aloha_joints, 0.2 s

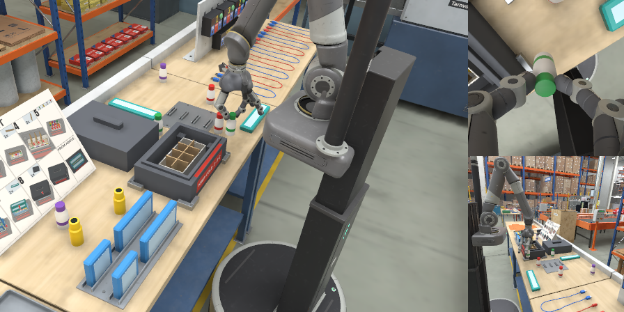R joints -16 11 -12 147 -6 27 112, 355 16 157, -1 -4 -100, -42 -90 4, 20, tips 0 -24 175, 30 105 172, 0 20 177, -30 103 173. Torso joints 904. Base. Camera -308 1117 965, 39 -69 -61, -81 -57 12
[-0.281, 0.196, -0.204, 2.557, -0.107, 0.470, 1.960, 0.13, 0.000, -0.024, 0.175, 0.030, 0.105, 0.172, 0.000, 0.020, 0.177, -0.030, 0.103, 0.173, 0.904, 0.000, 0.000, 0.000]

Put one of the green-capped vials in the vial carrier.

[-0.370, 0.110, -0.198, 2.482, -0.186, 0.664, 2.049, 0.03, 0.000, -0.015, 0.173, 0.030, 0.102, 0.174, 0.000, 0.007, 0.173, -0.030, 0.099, 0.175, 0.904, 0.000, 0.000, 0.000]
